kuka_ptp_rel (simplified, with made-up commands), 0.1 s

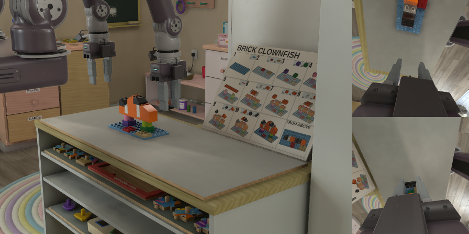R joints -2 28 39 90 -2 23 91, 436 -180 126, 1 -1 -100, -100 -5 0, 31. L joints -4 29 26 105 0 21 -85, 416 165 153, 0 0 -100, -100 -3 0, 46. Torso joints 792. Base. Camera -455 -1345 472, 60 76 -25, 79 -62 -1

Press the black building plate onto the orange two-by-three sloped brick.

R: PTP_REL {A1 -3.69, A2 1.00, A3 -0.75, A4 -1.32, A5 0.95, A6 1.16, A7 3.51}
R: GRIP(20.9)
L: PTP_REL {A1 -0.03, A2 -0.02, A3 0.01, A4 0.02, A5 -0.03, A6 -0.01, A7 0.05}
L: GRIP(46.3)
